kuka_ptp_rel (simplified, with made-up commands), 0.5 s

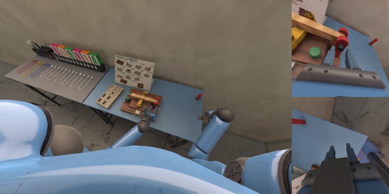R joints 28 -3 127 -1 -110 44, 398 -384 190, 22 -13 -97, -93 -33 -17, 38. L joints -39 -17 106 -40 -31 -118, 467 1 127, 87 -27 -42, -17 -95 26, 34. Torso joints 808. Base. Camera 100 10 870, 53 8 -84, 16 -99 0

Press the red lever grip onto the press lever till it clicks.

R: PTP_REL {A1 -4.78, A2 7.87, A3 -17.34, A4 -1.55, A5 16.68, A6 -13.73}
R: GRIP(47.9)
L: PTP_REL {A1 7.43, A2 -9.10, A3 18.05, A4 15.74, A5 -18.00, A6 -9.37}
